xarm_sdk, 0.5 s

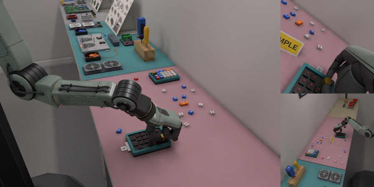R 646 -14 23, 3 2 -100, 91 42 4, 6, tips 22 38 129, 24 71 130, 8 54 76, -13 52 68. Base. Camera 647 -620 603, -12 83 -54, 99 14 0
arm.set_servo_cartesian([646.2, -14.5, 22.6, 177.9, -0.2, 114.6])
arm.set_gripper_position(42)
arm.move_thumb(22.1, 37.5, 128.8)
arm.move_index(24.4, 70.9, 130.4)
arm.move_middle(8.0, 53.9, 75.6)
arm.move_ring(-13.5, 52.2, 67.6)
base.move(0.0, 0.0, 0.0)

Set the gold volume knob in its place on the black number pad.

arm.set_servo_cartesian([646.3, -14.3, 22.4, 177.9, -0.2, 114.6])
arm.set_gripper_position(68)
arm.move_thumb(22.1, 34.1, 128.6)
arm.move_index(23.6, 75.1, 130.5)
arm.move_middle(8.0, 53.5, 75.8)
base.move(0.2, 0.0, 0.0)
